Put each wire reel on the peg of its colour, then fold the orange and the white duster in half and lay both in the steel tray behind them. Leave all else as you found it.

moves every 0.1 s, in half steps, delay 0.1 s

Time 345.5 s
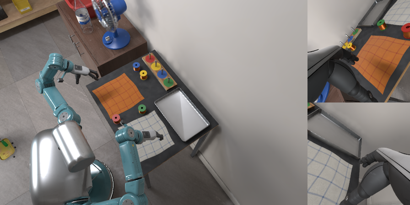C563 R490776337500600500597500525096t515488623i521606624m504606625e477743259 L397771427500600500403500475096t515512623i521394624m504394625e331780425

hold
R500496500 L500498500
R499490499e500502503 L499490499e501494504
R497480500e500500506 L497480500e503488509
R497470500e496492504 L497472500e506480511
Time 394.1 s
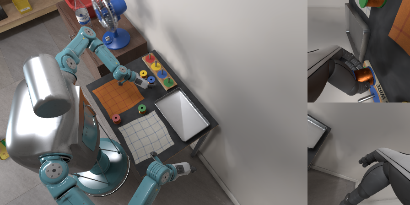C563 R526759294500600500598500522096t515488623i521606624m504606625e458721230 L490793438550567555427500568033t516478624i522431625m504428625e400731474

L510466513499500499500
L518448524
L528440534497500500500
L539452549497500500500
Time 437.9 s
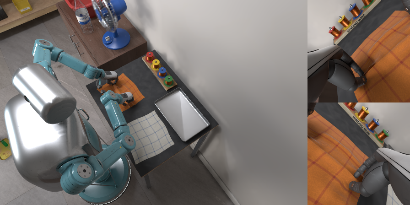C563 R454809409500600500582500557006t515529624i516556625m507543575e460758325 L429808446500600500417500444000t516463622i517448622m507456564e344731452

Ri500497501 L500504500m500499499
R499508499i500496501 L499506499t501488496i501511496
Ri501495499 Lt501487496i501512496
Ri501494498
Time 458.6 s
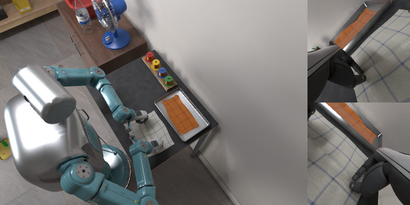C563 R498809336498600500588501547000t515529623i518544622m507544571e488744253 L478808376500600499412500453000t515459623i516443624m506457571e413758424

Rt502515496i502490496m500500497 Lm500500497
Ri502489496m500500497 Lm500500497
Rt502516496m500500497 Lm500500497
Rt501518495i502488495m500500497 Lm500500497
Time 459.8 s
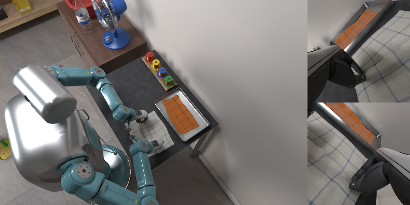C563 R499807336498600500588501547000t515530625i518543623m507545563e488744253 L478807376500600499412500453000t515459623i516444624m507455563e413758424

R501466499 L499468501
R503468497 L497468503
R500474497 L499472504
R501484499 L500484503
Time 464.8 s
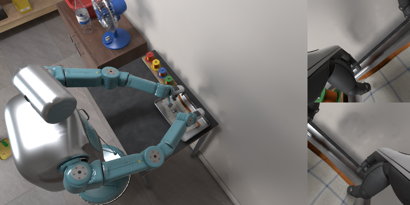C563 R560799377511599507582487555025t515519624i515575625m507543574e494736303 L535799415510599507418513445025t515481624i515425625m506457574e439735408

R466416466499500504500 L455416482499500504500
R445430447497500506500e525474408 L428430472496500507500
R430450431496502507500e517478403 L409450464494502508500
R425466426494502508500 L401464462494502508500
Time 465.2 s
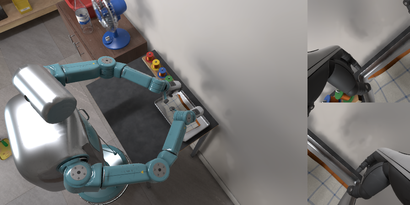C563 R553782371509599506583489555025t515519624i515575625m507543574e500730287 L526782411509599506418510444025t515481624i516425625m506456574e433732424

R425474426493502510500 L403472461494502508500
R432478433493500510500 L411476464496500510500
R448482447494500508500 L431482472496500510500
R465490464496500510500 L455488482494500508500
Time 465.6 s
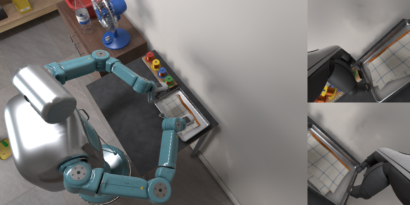C563 R539776357505600503584495555025t515519624i515575625m507543574e500728269 L508776404505600503416505445025t515481624i516425625m506456574e425733434

R482496484 L477494491
R494500494
hold
hold
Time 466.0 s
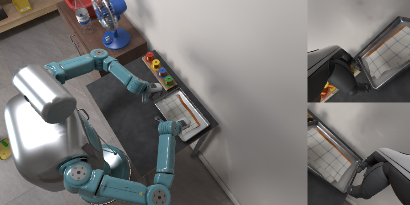C563 R532774351500600500584500555025t515519624i515575625m507543574e500727264 L499774401500600500416500445025t515481624i516425625m506456574e423734436

hold
hold
hold
hold
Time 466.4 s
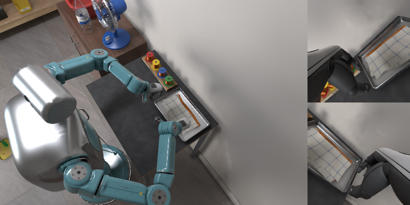C563 R533774351500600500584500555025t515519624i515575625m507543574e500727264 L499774401500600500416500445025t515481624i516425625m506456574e423734436

hold
hold
hold
hold
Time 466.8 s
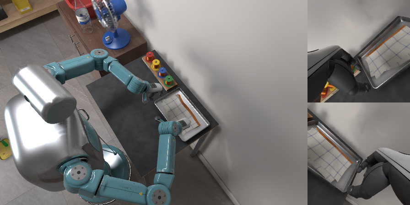C563 R533774351500600500584500555025t515519624i515575625m507543574e500727264 L499774401500600500416500445025t515481624i516425625m506456574e423734436

done
